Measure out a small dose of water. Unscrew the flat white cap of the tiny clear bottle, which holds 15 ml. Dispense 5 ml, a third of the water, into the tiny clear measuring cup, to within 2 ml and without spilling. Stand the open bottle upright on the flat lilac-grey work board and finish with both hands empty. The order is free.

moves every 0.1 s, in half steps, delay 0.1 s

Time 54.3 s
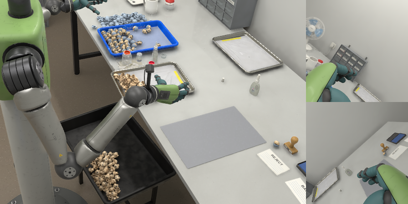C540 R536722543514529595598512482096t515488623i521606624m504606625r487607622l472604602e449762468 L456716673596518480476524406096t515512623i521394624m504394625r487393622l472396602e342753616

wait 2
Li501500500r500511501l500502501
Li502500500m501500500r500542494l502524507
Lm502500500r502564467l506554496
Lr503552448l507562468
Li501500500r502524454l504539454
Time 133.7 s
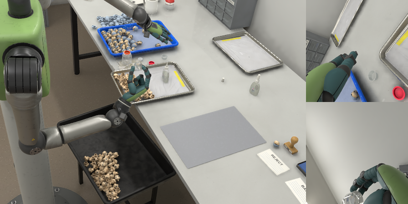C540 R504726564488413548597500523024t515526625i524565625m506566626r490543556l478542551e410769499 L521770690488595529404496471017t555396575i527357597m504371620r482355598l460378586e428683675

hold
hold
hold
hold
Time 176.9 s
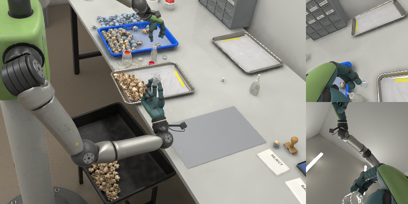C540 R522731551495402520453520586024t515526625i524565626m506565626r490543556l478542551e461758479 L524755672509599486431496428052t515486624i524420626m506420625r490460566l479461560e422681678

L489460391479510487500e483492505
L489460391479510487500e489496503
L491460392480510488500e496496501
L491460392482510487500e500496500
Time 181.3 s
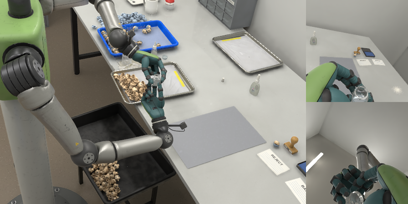C540 R522731551495402520453520586024t515526625i524565626m506565626r490543556l478542551e461758479 L522728551531556423408496460028t515477625i524435626m506433626r490460566l479461560e452696657

Lt502481495i498509497m500507497
Lm500507497r500500497
Lt501482495i498511497m500509497r500500497l501499497
hold
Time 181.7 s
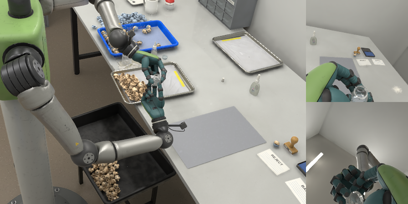C540 R522731551495402520453520586024t515526625i524565626m506565626r490543556l478542551e461758479 L521728551531556423408496460025t516475624i524435625m506434625r490460563l479461557e452696657

Lr500500497
Lr500500497l500500498
hold
Lr500499497l500500498
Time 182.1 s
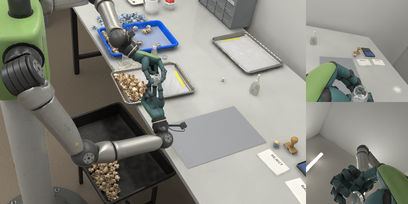C540 R522731551495402520453520586024t515526625i524565626m506565626r490543556l478542551e461758479 L521728551531556423408496460025t516475624i524436626m507434625r490460560l479460554e452696657

hold
hold
Lr499499499l500499499
Rt501509498i499496499m500495498
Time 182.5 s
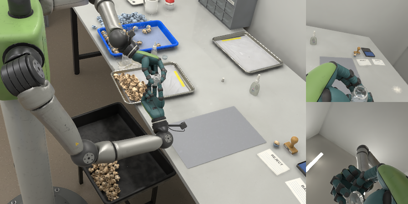C540 R522731551495402520453520586024t515526625i524565626m506566626r490543556l478542551e461758479 L521728551531556423408496460025t516475624i524436626m507434625r490459557l479460552e452696657

Rt499500500i500499500m500499500
Rt500499500i500501500m500501500 Lr500498499l500499499
Rt500499500i500502500m500501500
Rt500498500i500502500m500502500
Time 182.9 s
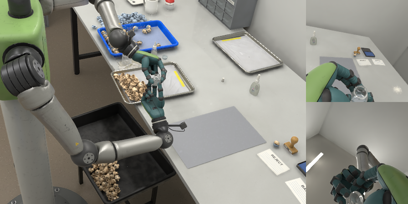C540 R522731551495402520453520586027t515524625i524566626m506567626r490543556l478542551e461758479 L521728551531556423408496460025t515475624i524436626m507434625r490458556l478459551e452696657

Rt500497500i500503500m500503500
Rt500493499i500509499m500509499r500500503l500499503
Rt500492500i499510500m500510499r500499504
Rt500495499m500507499r500498507l501498506
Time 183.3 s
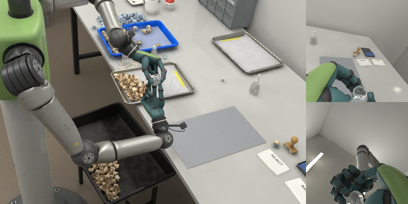C540 R522731551495402520453520586038t515520625i524572625m506573626r490542557l478541552e461758479 L521728551531556423408496460025t515475624i524436626m507434625r490457556l478458551e452696657

Rt500498500l500499503
Rr500500504
Rr500500502l500500502
Rr500500502
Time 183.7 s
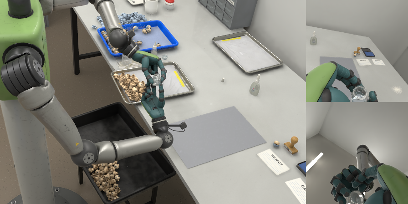C540 R522731551495402520453520586046t515516624i523578626m507578625r490541563l478540556e461758479 L521728551531556423408496460025t515475624i524436626m507434625r490457556l478458551e452696657

hold
Rr500500502l500500502
hold
R503512489l501500501 L500496500
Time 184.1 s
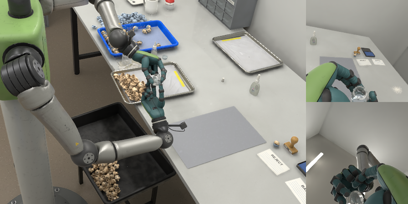C540 R522731551495402520453520586046t515516624i523578626m507578625r490541565l478539558e461758479 L521728551531556423408496460025t515475624i524436626m507434625r490457556l478458551e452696657

R506536469r500499500l501500501e496502501 L500490503
R506544436498500507500e478512491 L500486503
R499532407497500520500e451522464 L499486504t503482496i499510497m499509497
R494516384494500528500e430526445 L499486504
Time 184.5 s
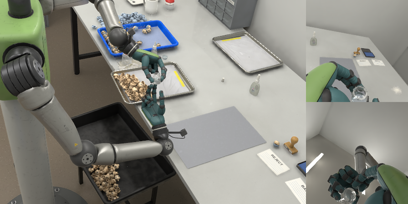C540 R523737541499402521452519586046t515516624i523578626m507578625r490540566l479539560e456761476 L521726552531556423408496460025t515475624i524436626m507434625r490457556l478458551e452694658

R490502377494500531500e422524445 L500486503
R488496378492500532500e422518450 L500488503
R488494375494500534500e426512452
R488496375495500532500e434506458
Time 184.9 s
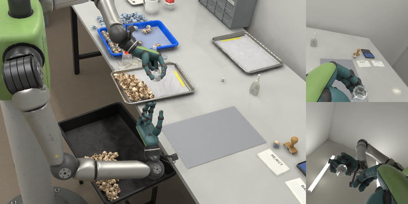C540 R522738515522407528449513585046t515516624i523578626m507578625r490540566l479539560e439765464 L521723552531556423408496460025t516475625i524436626m506434625r490457556l478458551e451692658

R486498375495500532500e440500455
R484500377495500530500e448496461 L504506501
R486502375494500528500e454490452 L511518506504500501500
R485504378494500528500 L520536512510498502500
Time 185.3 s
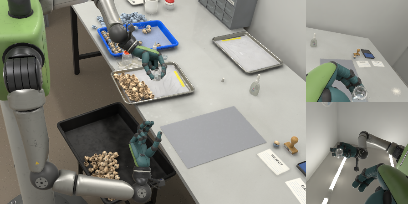C540 R520739487544416532447504584046t515516624i523578626m507578625r490540566l479539560e427763454 L522724553531556423408496460025t516475625i524436626m506434625r490457556l478458551e451693658

R484502377494500528500 L528548515513494502500
R484502379495500527500 L535560519514494503500e513510485
R485502381495502527500 L538568522515494505500e514510483
R488502398495502524500 L539570521515494505500e515516480
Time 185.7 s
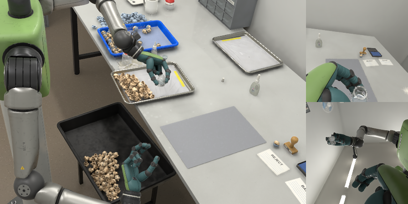C540 R517740461560429536446497584046t515516624i523578626m507578625r490540566l479539560e420756438 L529736557532564430410498457025t516475625i524436626m506434625r490457556l478458551e454695655

R492502425497500517500 L538574519513494504500e515524478
R495502455498500510500 L536576515511494503500e513530476
R498500480 L535578511e512536475
L534578506504498501500e510540473
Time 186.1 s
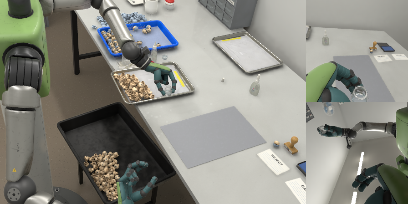C540 R516740446568437538447494584046t515516624i523578626m507578625r490540566l479539560e418752432 L537752560533571438412500453025t516475625i524436626m506434625r490457556l478458551e457702650

L534582504e509544472
L531580501e506546469
L530580499e505546468
L531580501e505548465
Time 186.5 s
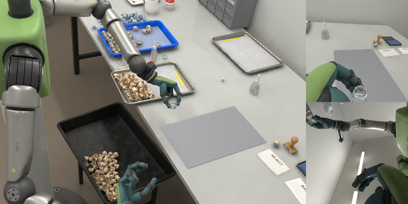C540 R516740446568437538447493585046t515516624i523578626m507578625r490540566l479539560e418752432 L544770561532572438412499453025t516475625i524436626m506434625r490457556l478458551e459711643

L531576501e504546463
L528568501t501482495e504540463
L523558500e502534468
L514538500e500522477
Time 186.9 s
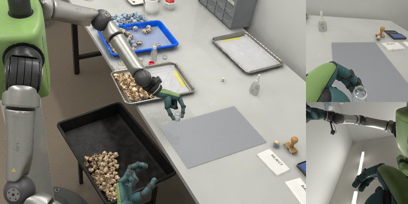C540 R516740446568437538447493585046t515516624i523578626m507578625r490540566l479539560e418752432 L551786561533572438412499453025t516475625i524436626m506434625r490457556l478458551e460720636

hold
hold
L500500500
hold
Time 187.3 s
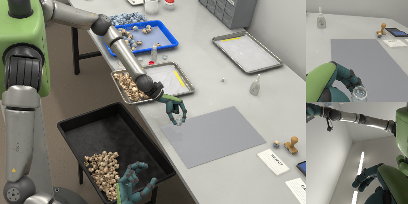C540 R516740446568437538447493585046t515516624i523578626m507578625r490540566l479539560e418752432 L552789561533572438412499452025t516475624i524436626m506434625r490457556l478458551e460721634

L500500500
L500506500
L500518500
L500528500
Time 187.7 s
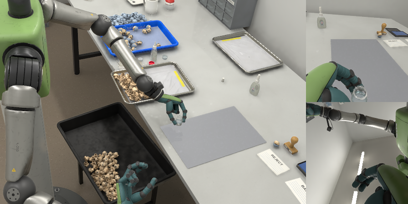C540 R516740446568437538447493585046t515516624i523578626m507578625r490540566l479539560e419752432 L552790561533572439412500452025t516475624i524436626m506434625r490457556l478458551e459723634

L500532500
L500530500
L500524500
L500516500
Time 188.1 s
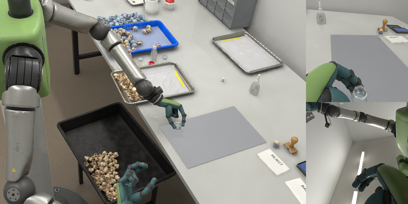C540 R516740446568437538447493585046t515516624i523578626m507578625r490540566l479539560e419752432 L552797561533572438412499452025t515475624i524436626m506434625r490457556l478458551e458727631

L500512500
L500506500
hold
hold
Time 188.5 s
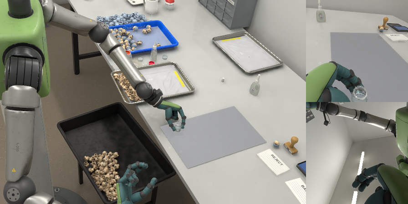C540 R516740446568437538447493585046t515516624i523578626m507578625r490540566l479539560e418752432 L552799561533572438412499452025t515475624i524436626m506434625r490457556l478458551e458728630

hold
hold
hold
hold
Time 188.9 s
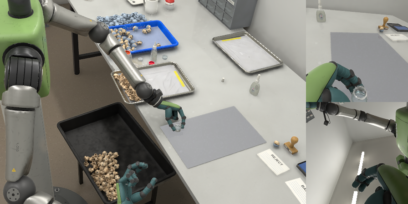C540 R516740446568437538447493585046t515516624i523578626m507578625r490540566l479539560e418752432 L552799561533572438412500452025t515475624i524436626m506434625r490457556l478458551e458728630

L500504500
L500506500
hold
hold
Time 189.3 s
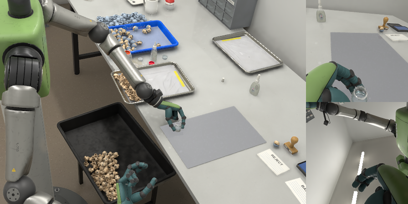C540 R515740446568437538447493585046t515516624i523578626m507578625r490540566l479539560e419752432 L552799561533572439412500452025t516475624i524437626m506435625r490457556l478458551e457728630

hold
hold
hold
L499502501t501481495i498510497m500509497
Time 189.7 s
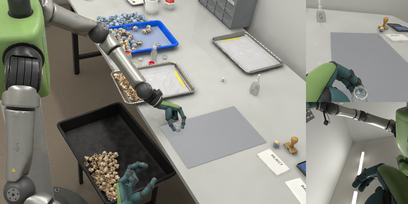C540 R515740446568437538447493585046t515516624i523578626m507578625r490540566l479539560e419752432 L552799561533572439412500452025t516475624i524437626m506435625r490457556l478458551e457729630

L499498501t501488497i499504498m500503498r500501502l500501501
Lt500501500i500493500m500494500r500502506l501502506
Lt500509500i501485500m500487500l501502505
Lt500511500i500485500m500487500l501501507
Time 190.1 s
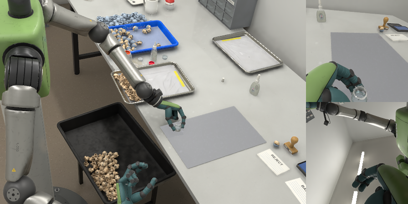C540 R516740446568437538447493585046t515516624i523578626m507578625r490540566l479539560e418752432 L552799561533572439412500452029t515475624i524433626m506431625r490459559l478460554e457728630

L500498500t500510500i499489500r500500502e504492501
L499492504i499497500m500497500r500500502
L494482511t500501500r500500502
L488472520r500500502
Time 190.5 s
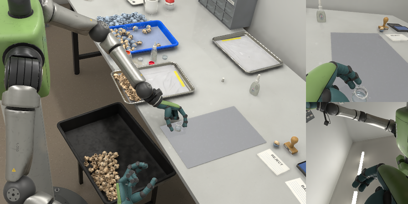C540 R516740446568437538447493585046t515516624i523578626m507578625r490540566l479539560e418752432 L552798562533572439412500452051t515486624i524420626m506420625r490459563l479461559e458726632

L485462525r500500502
L480450534
L472444538e483456560
L467444540r500501501e479454562
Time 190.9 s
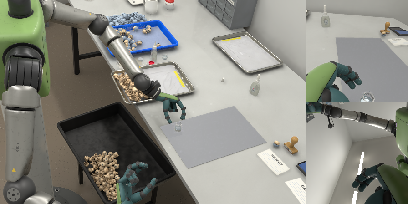C540 R516740446568437538447493585046t515516624i523578626m507578625r490540566l479539560e419752432 L548788568533572439412500452050t515486624i524421626m506420625r490459565l479461559e455720643

L464444540e475456560
L462446539e471460556
L464448537e469460552
L471458531e475468541
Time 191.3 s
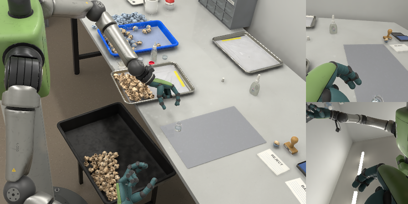C540 R516740446568437538447493585046t515516624i523578626m507578625r490540566l479539560e419752432 L540776577533572439412500452050t515486624i524421626m506420625r490460566l479460559e449711656

L478470524e480476528
L486480517e485484520
L490486510e490488513
L496492504
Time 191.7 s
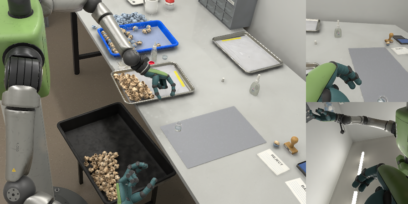C540 R516740446568437538447493585046t515516624i523578626m507578625r490540566l479539560e419752432 L535770582533572439412500452050t515486624i524421626m506420625r490460566l479460559e445707660

hold
hold
hold
L500500500
